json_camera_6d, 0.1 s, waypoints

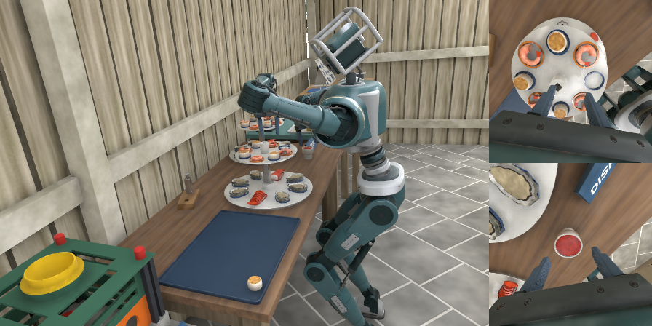R 328 -109 1851, 16 97 19, 92 -22 34, 78. L 103 -126 1486, 10 93 35, 99 -14 9, 54. Base. Camera 1446, -10 -93 -35
{"right": {"position": [0.328, -0.109, 1.851], "rotation": [-0.366, -0.120, 0.923, 0.916, -0.219, 0.335], "gripper": 0.078}, "left": {"position": [0.103, -0.126, 1.486], "rotation": [-0.137, -0.337, 0.931, 0.985, -0.144, 0.093], "gripper": 0.054}, "base": [0.000, 0.000, 0.000]}

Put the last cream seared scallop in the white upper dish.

{"right": {"position": [0.326, -0.105, 1.849], "rotation": [-0.367, -0.115, 0.923, 0.916, -0.217, 0.337], "gripper": 0.078}, "left": {"position": [0.088, -0.082, 1.400], "rotation": [-0.014, -0.349, 0.937, 0.994, -0.104, -0.024], "gripper": 0.054}, "base": [0.000, 0.000, 0.001]}
